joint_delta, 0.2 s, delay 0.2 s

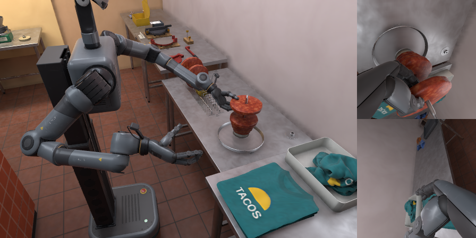R joints -56 16 39 138 -93 22 -108, 361 -426 1199, 92 39 8, 38 -82 -42, 96, tips 17 -13 122, 29 106 123, 6 107 125, -18 107 121. L joints 52 41 -73 70 -46 8 -67, 715 -2 1036, 65 -73 19, -13 13 98, 16, tips 16 -31 123, 25 -63 124, 6 -64 124, -14 -64 120. Torso joints 774. Base. Camera 225 -1040 1775, 13 78 -61, 98 -18 -2

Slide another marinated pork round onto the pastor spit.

R499498499500504500495500 L466475534479496508461485t503478492i499512496m500506498r500501500 B500500500
